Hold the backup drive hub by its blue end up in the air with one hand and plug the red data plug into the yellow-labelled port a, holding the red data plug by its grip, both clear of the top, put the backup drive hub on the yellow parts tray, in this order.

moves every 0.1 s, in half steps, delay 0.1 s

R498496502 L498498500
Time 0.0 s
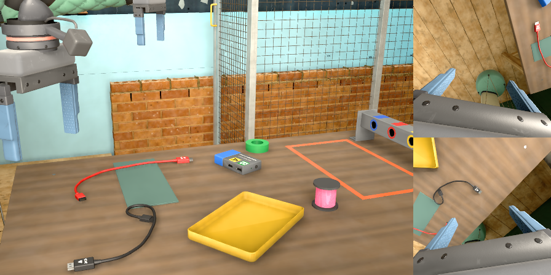C518 R447553399500600500467500406110e325514367 L462539577500600500467500406110e427502697

R501500510 L502502496
R504504522500498496492 L509508487500504498496
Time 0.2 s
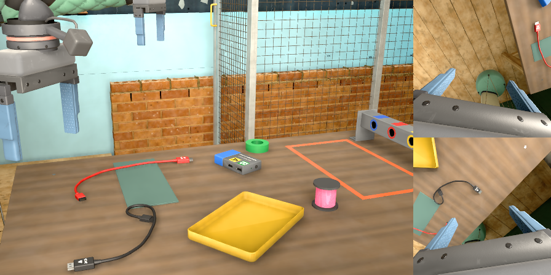C518 R447553399500600500467500406110e326514367 L462539577500600500467500406110e427503697

R513512543499494494500 L523520469498508496500
R521520566499490490485 L537534450496512496496
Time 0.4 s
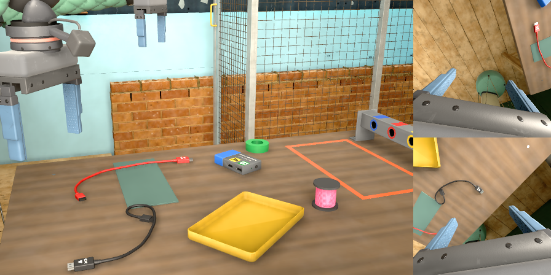C518 R449554403502600500468500405104e327515367 L464541574501600499464500407106e429503695

R530526587499488488500 L549546436495514494500
R533530599498488486493 L556552427495516492496
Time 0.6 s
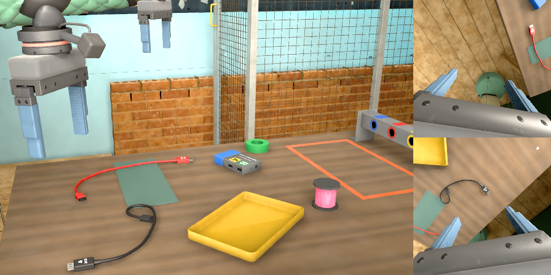C518 R452557412506600499472501404095e330516368 L469546568502600498460499408103e433505690

R533530603498486486500 L556554425495516492500e550518426
R533528603500486486493e557516524 L554552426495516492497e547518429
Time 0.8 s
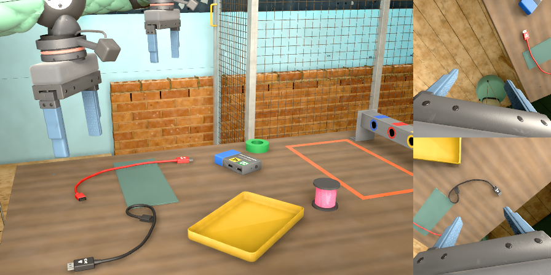C518 R456561422511599499477502403088e335518370 L476552560504600496454499411099e438507683

R531530603500486486500 L556552423495516492500e546522425
R531530601500486486493 L556552425495516490496e542528427
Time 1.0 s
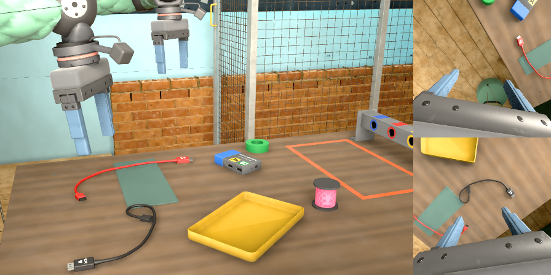C518 R459563430514599500481503402081e337519371 L480556554506600495451498413096e440507680

R531532601500488486500 L556552425495518490500e540530425
R533528603498488486493 L558552423495518492497e539530419
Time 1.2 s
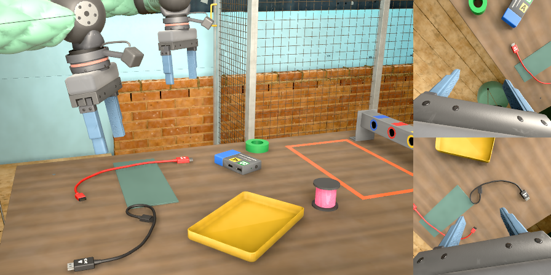C518 R463568443520598501486503401074e345521375 L488563544509599493444499417092e446511670

R534530605498486486500 L558554421493518493500e537532417
R533532603500486486493 L556554425493516493496
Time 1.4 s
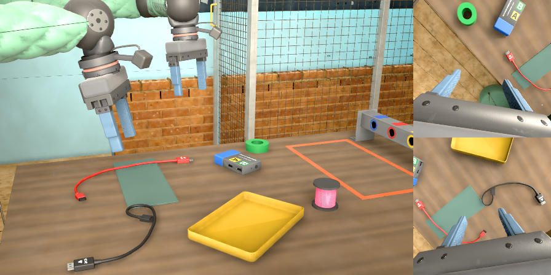C518 R466572454525597501491503400067e351523378 L494569536510599490439498421089e449513662

R534528605500486484500 L556552423493516491500
R531530603498486486493 L556552423495516490500
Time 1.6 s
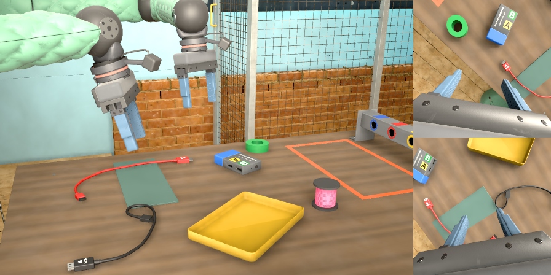C518 R470575464530596502496503400060e357525382 L500575528511599488434498425085e452517655

R534530605498486486500 L554552426495516490500e525532417
R534530605500486486493 L553552430495516492497
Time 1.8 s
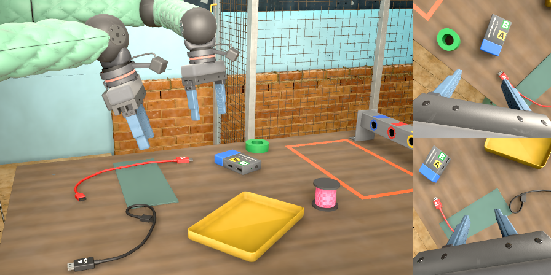C518 R474578475534594503502503400053e363528387 L506581520513598486430499429085e455519647

R533528603500486484500 L542550443495514494500
R531528601498488484495 L531548456495512494500
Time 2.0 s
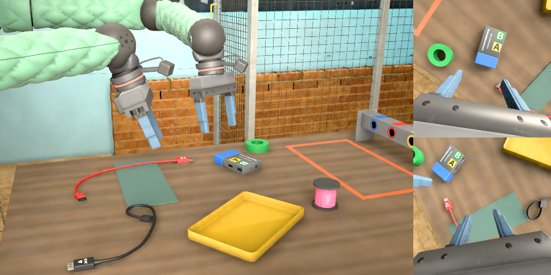C518 R478582486538592505507503400046e369531391 L511587514514598484426499432082e456522641

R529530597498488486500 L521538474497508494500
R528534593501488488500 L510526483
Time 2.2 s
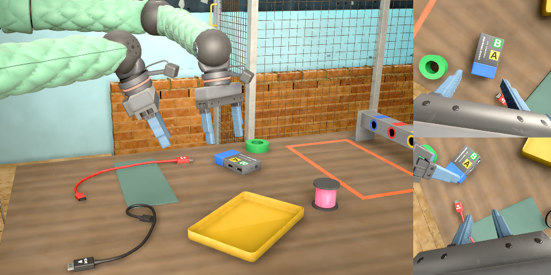C518 R481585496542590506511501401041e375534397 L514591511515597482424499435082e457525638

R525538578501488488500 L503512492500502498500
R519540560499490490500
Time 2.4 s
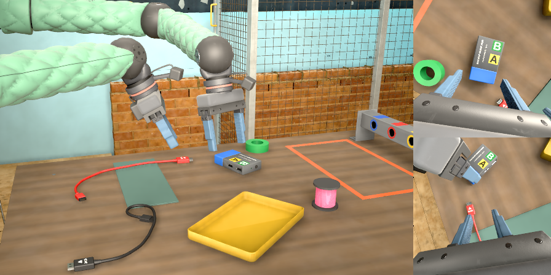C518 R484589505546589508515501401041e380537402 L514593510515597482424500435082e457526637

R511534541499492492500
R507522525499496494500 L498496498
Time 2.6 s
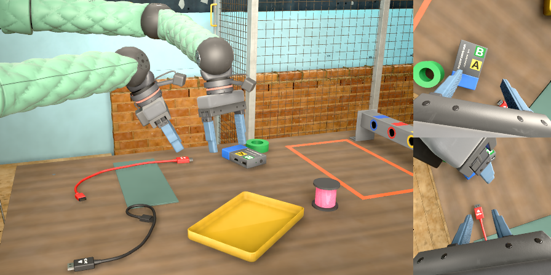C518 R485593509547588509518500402041e381538404 L514593510515597482424500436082e457526637

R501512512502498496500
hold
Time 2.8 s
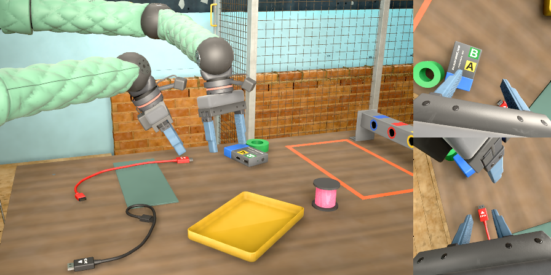C518 R486595511549587509519500402041e383540406 L514593510515597482424500436082e457526636

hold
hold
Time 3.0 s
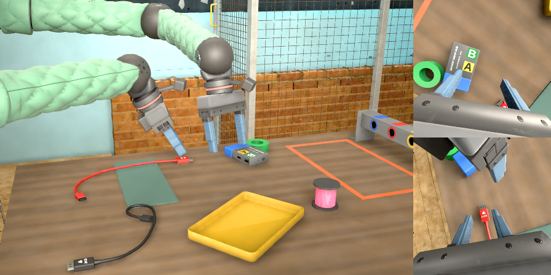C518 R486595511549587510519500402041e382541406 L514593510515597482424500436082e457526637

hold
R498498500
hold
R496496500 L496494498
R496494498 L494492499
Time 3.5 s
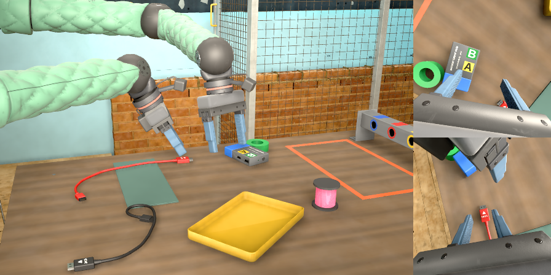C518 R486595511549587510519500402041e382541406 L514593510515597482424500436082e457526637

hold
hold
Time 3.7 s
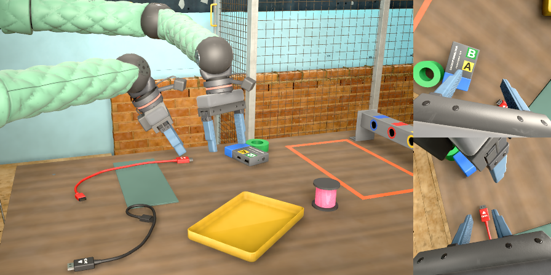C518 R486595511549587510519500402041e382541406 L514593510515597482424500436082e457526637

hold
L513498505500502500500
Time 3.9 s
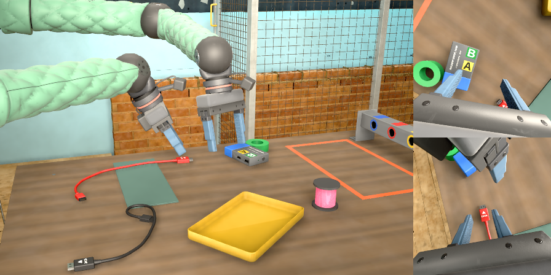C518 R486595511549587510519500402041e382541406 L514593510515597482424500436082e457526637

L530496513500506498497
L547496521498510498500e503504488
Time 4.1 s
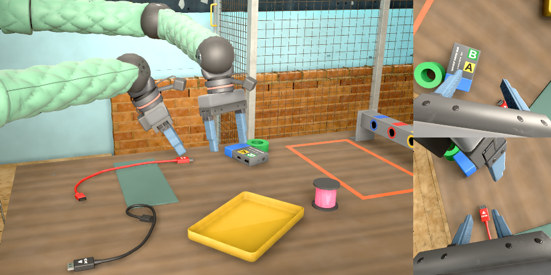C518 R486595511549587510519500402041e382541406 L516593510515597482423500436082e457526637

L553498522498510500500
L542504520500508500500
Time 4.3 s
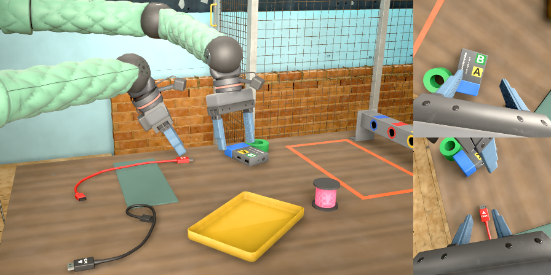C518 R486595511549587510519500402041e382541406 L523593513514597480420500440079e457526637

L523514512
L511524505500502498500
